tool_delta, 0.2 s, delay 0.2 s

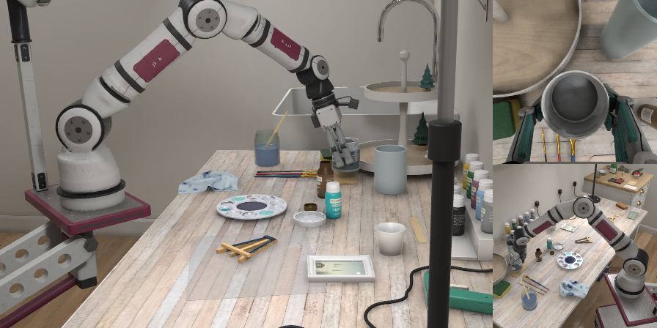R 245 467 1720, 33 94 -8, -21 -1 -98, 72. Camera 532, -1 27 96, 100 4 0

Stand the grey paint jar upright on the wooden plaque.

R498500500500500500489
